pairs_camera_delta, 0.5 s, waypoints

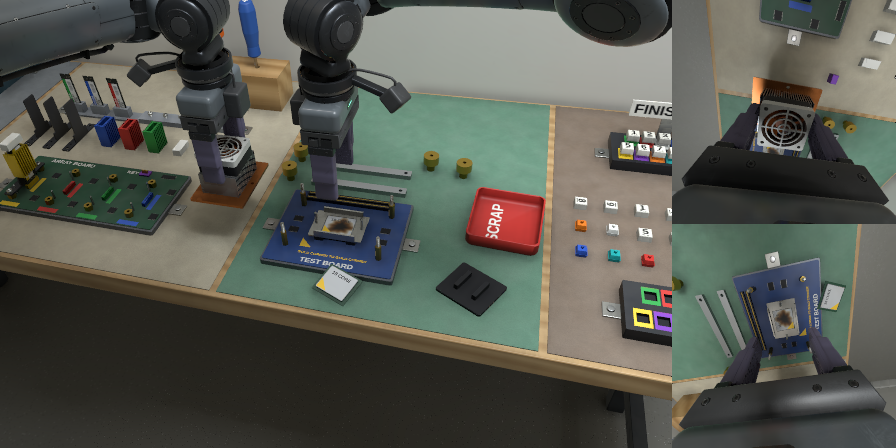R -1 -69 808, 6 74 67, -27 66 -70, 67. L -155 -93 846, 5 74 67, 28 -66 70, 68. Base. Camera 608, -6 -74 -67

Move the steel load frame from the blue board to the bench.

R: position x=+5 y=+63 z=+57 rotation rx=+0.0 ry=-0.1 rz=+0.1 | L: position x=+0 y=-1 z=-1 rotation rx=+0.0 ry=+0.1 rz=+0.0 grip=-8
